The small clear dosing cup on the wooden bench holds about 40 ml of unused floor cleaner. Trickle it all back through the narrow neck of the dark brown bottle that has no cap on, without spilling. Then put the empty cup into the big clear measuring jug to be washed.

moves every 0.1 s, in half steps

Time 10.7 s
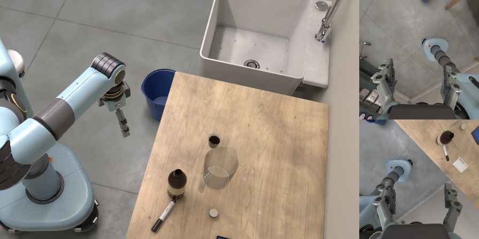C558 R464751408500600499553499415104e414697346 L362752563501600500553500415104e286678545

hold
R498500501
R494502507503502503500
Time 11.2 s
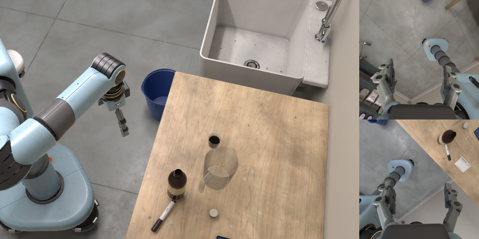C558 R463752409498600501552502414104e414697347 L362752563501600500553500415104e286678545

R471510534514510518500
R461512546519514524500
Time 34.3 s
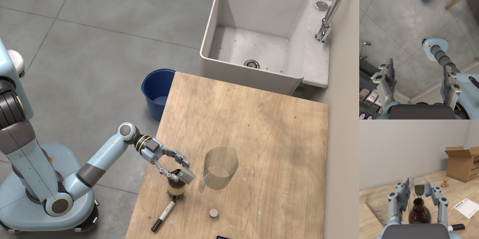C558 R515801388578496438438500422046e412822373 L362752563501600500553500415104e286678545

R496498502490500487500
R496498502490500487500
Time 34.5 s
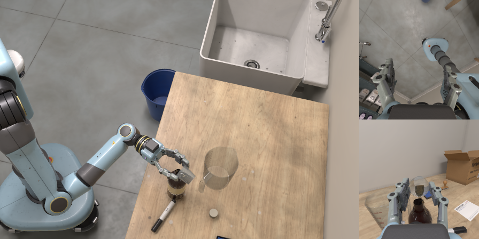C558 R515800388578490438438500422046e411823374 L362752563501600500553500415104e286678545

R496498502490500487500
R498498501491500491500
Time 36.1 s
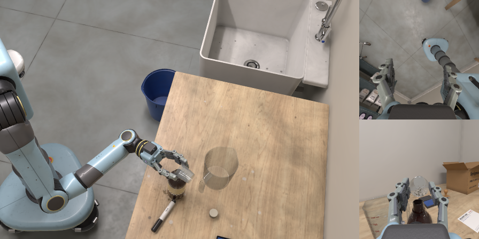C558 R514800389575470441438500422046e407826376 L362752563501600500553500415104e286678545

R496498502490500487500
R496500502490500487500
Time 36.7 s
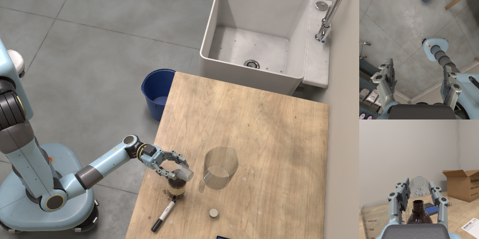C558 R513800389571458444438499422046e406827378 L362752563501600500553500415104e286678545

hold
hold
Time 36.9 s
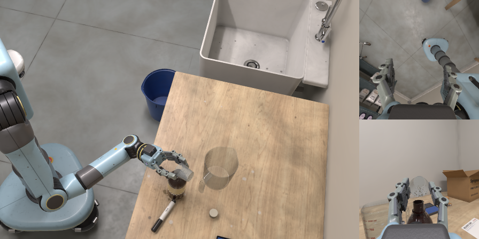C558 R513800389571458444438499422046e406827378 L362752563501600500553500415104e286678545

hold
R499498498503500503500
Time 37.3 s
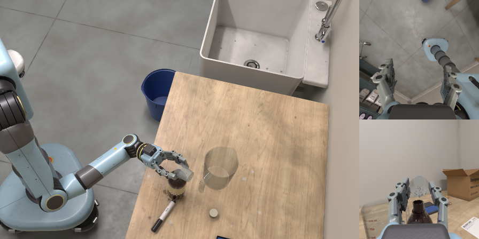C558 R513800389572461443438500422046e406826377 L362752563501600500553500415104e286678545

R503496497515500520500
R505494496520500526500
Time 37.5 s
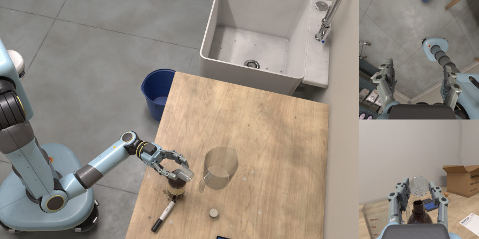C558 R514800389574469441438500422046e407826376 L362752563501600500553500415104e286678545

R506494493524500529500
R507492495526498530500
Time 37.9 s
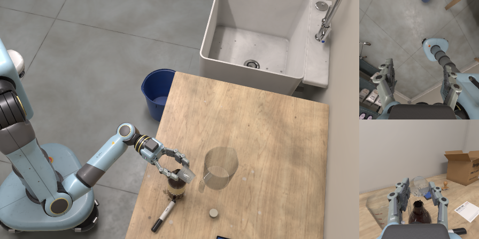C558 R515799388579495438438500421046e413821371 L362752563501600500553500415104e286678545

R508490494525500533500
R509486496525500533500
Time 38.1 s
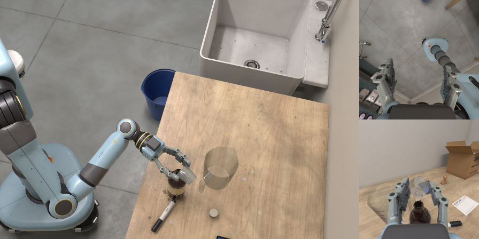C558 R516798387578509438438500422046e418818369 L362752563501600500553500415104e286678545

R511484495525498533500
R516484497525498533500
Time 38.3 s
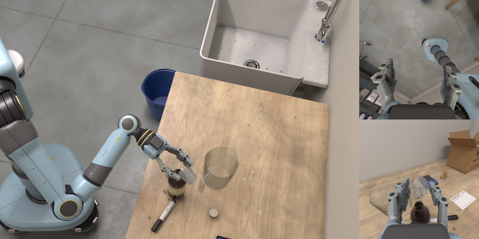C558 R517796386576523440438500421046e425812365 L362752563501600500553500415104e286678545

R524484500525500533500
R534486509525500533500
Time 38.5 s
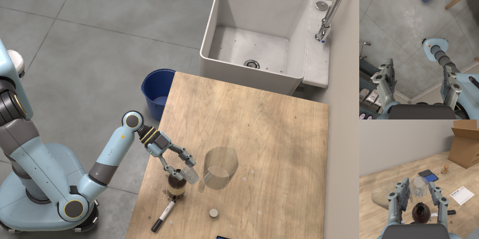C558 R519794386573537442438500422046e431806363 L362751563501600500553500415104e286678545

R545490517525500533500
R556494528524498531500
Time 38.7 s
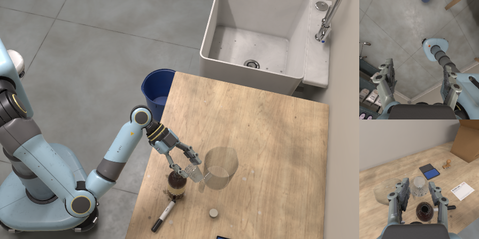C558 R523793387568550446438500422046e438803367 L362752563501600500553500415104e286678545

R564498535524498531500
R566498541524498531500
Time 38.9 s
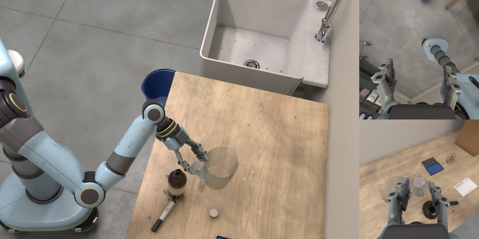C558 R529793390561562451438500422046e444802375 L362751563501600500553500415104e286678545

R566498541524498531500
R564498542524498531500
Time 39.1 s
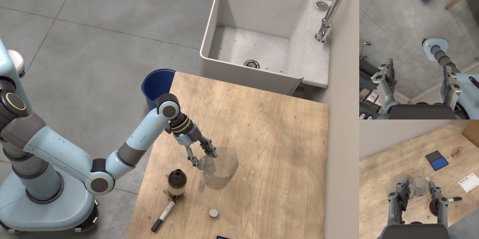C558 R536793394554573457438500422046e451799385 L362752563501600500553500415104e286678545

R564500542524500531500
R558504538524500529500
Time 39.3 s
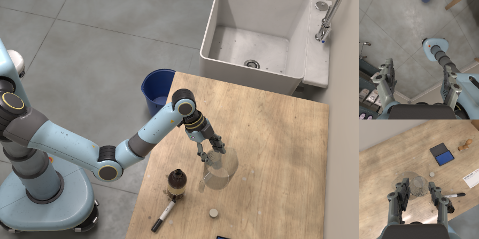C558 R543793398545582464438500422046e458793394 L362752563501600500553500415104e286678545

R549510533524498529500
R535522524524498529500
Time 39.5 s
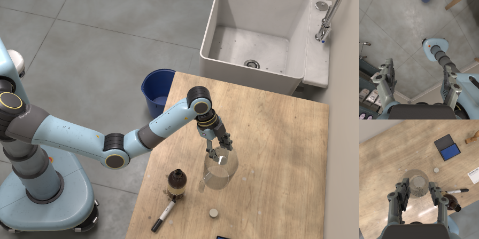C558 R548794401535589471438500422046e463786401 L362752563501600500553500415104e286678545

R522530516523500527500
R510534509519500522500
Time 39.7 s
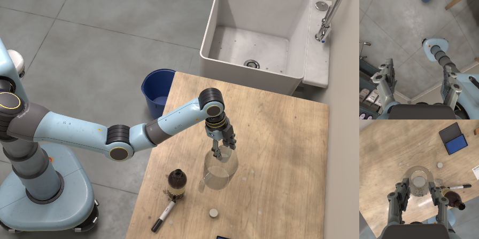C558 R550797403526594479438500422046e466779404 L362752563501600500553500415104e286678545

R502532505514500516500
R498522501509500509500
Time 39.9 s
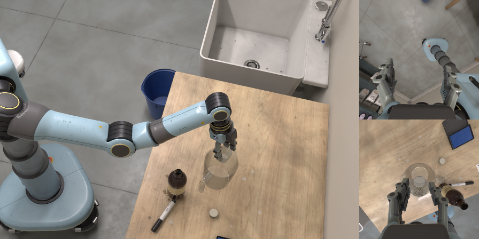C558 R551801404520597485438500422046e467776404 L362752563501600500553500415104e286678545

R499512498504500505500
R499504498
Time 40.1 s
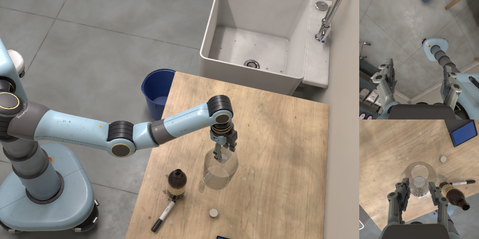C558 R550802404518597487438501422046e467776404 L362752563501600500553500415104e286678545

hold
hold
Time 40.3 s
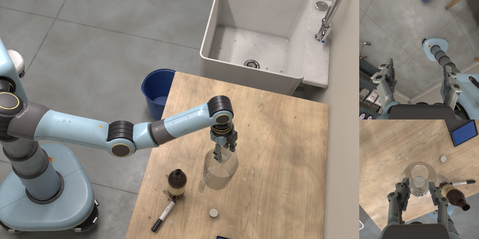C558 R550802404518597487438501422046e467776404 L362752563501600500553500415104e286678545

R499508498
R501520497501500502500
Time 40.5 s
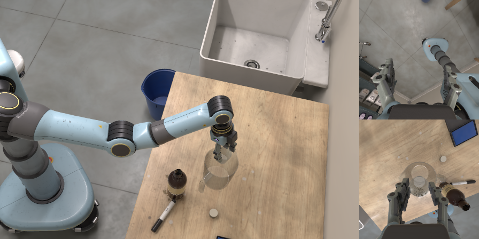C558 R550803404518597487438501422046e467776404 L362752563501600500553500415104e286678545

R503540497502500504500
R505554496502500504500
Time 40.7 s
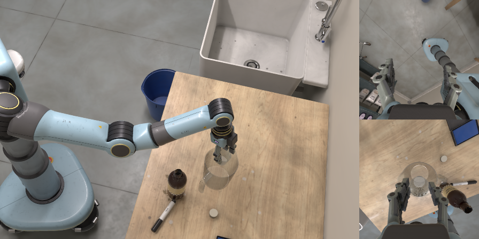C558 R551806403516598487438500422046e467776404 L362752563501600500553500415104e286678545

R504566494502500504500
R504568494504500505500
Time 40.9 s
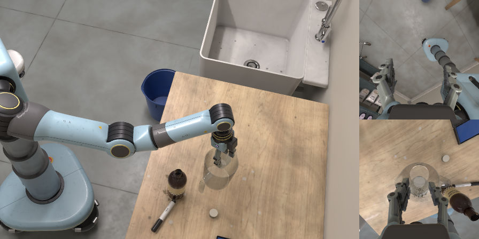C558 R551813403515598488438500422046e466778404 L362752563501600500553500415104e286678545

R503568497
R502568499503500503500
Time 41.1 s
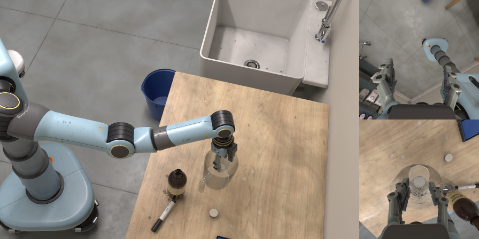C558 R552820402513599489438500422046e466778404 L362752563501600500553500415104e286678545

R500570500
R500568500502500504500
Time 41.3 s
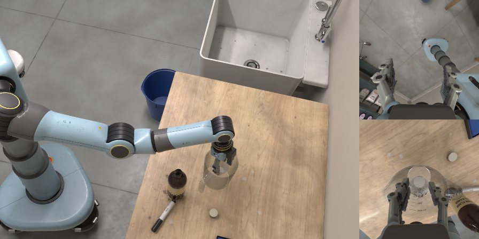C558 R552827402512599490438500422046e466779404 L362752563501600500553500415104e286678545

R498562501
R499550503503500501500
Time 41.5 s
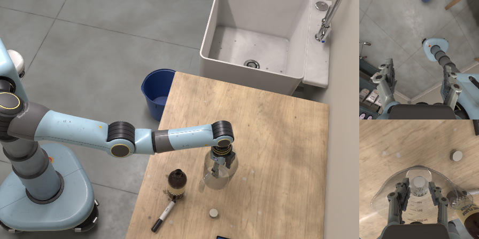C558 R552834402511599490438499422046e466779405 L362751563501600500553500415104e286678545

R498540501
R499528498
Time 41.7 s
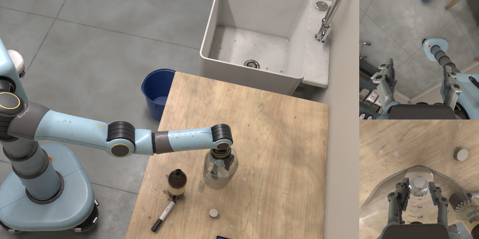C558 R551838403511599491437500422046e466779406 L362752563501600500553500415104e286678545

R502518499
R500510500
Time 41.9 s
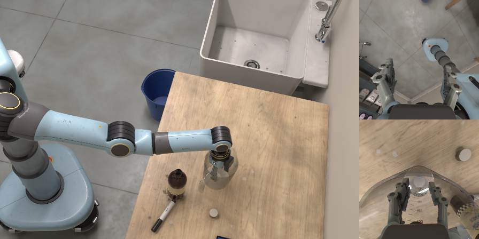C558 R551841402511599491437500422046e466779406 L362752563501600500553500415104e286678545

hold
hold
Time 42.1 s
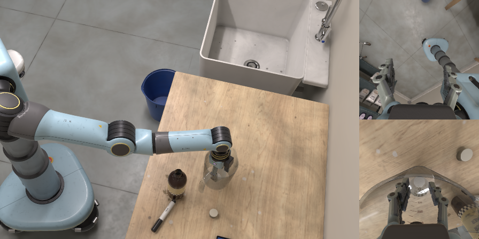C558 R552841402511599491437500422046e466779406 L362752563501600500553500415104e286678545

R499500498
hold
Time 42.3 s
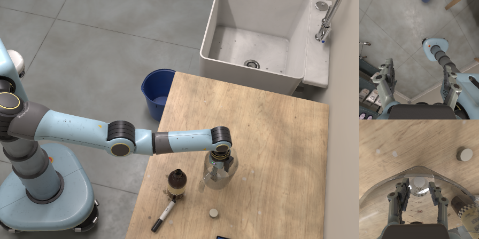C558 R551841402511599491437500422046e466779406 L362752563501600500553500415104e286678545

hold
R500498500500500500510
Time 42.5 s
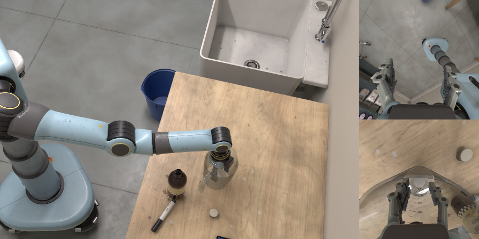C558 R551841402511599491437500422046e466779406 L362752563501600500553500415104e286678545

R500498500500500500508
hold
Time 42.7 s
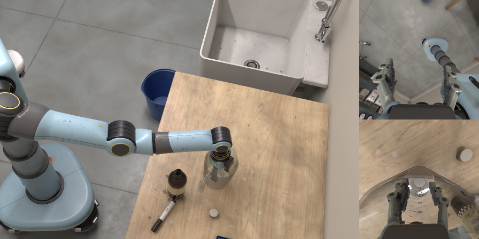C558 R552841402511599491437500422053e466779406 L362752563501600500553500415104e286678545

hold
R500496500
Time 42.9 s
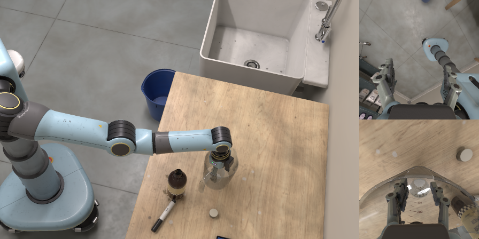C558 R552841402511599491437500422054e466779406 L362752563501600500553500415104e286678545

R500490500
R500478500
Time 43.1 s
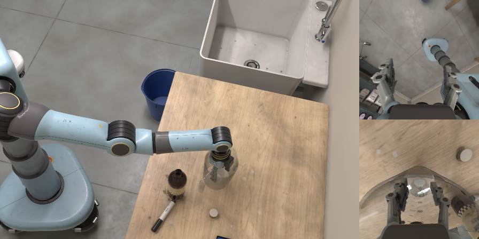C558 R552840402511599491438500422054e466779406 L362752563501600500553500415104e286678545

R497464499
R499448498499500498500
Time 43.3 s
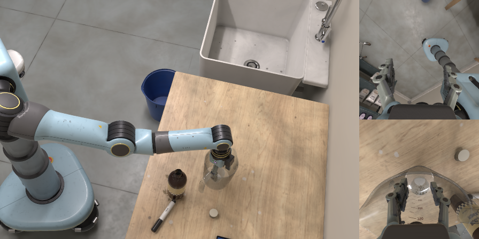C558 R552837402511599491438500422054e466779405 L362752563501600500553500415104e286678545

R499434498497500497500
R500424500
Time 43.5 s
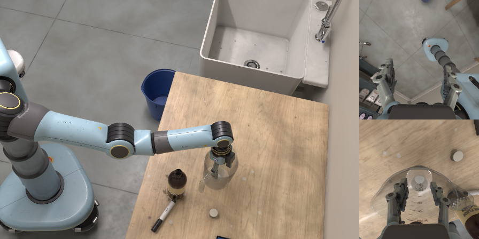C558 R552831402512599490438500422054e465780404 L362752563501600500553500415104e286678545

R500418500497500497500
R500414500495500493505
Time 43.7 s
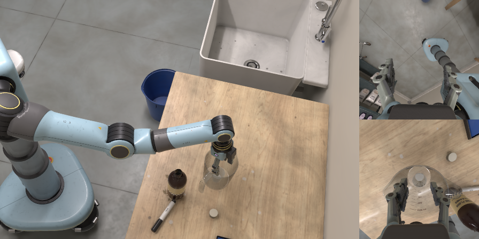C558 R552823402513599489438500422054e466779404 L362752563501600500553500415104e286678545

R498412501491500491500
R496414502489500485527
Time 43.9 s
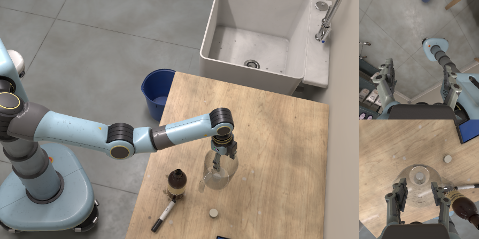C558 R552814403517598487438500422059e466779404 L362752563501600500553500415104e286678545

R496414502485500480500
R495420502481500478539
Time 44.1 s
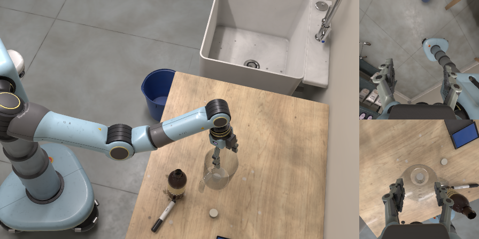C558 R551805403523596482438500422077e465780403 L362752563501600500553500415104e286678545

R495426502481502478500
R496444502485502480500
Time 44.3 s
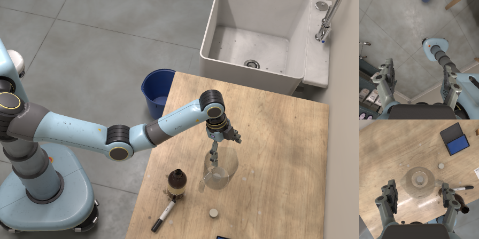C558 R551797403531592475438500422103e465782404 L362752563501600500553500415104e286678545

R498460501490500487500
R500478500492500492500
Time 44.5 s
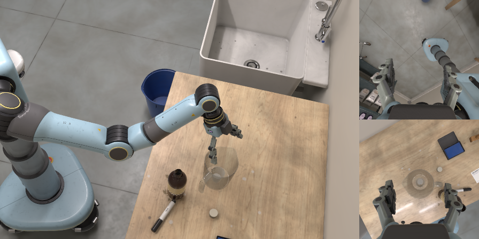C558 R551793403535589472438500422104e464783404 L362752563501600500553500415104e286678545

R500490500497500497500
hold
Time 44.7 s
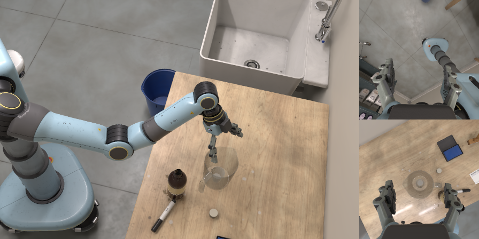C558 R551792403537588470438500422104e464783405 L362752563501600500553500415104e286678545

hold
hold
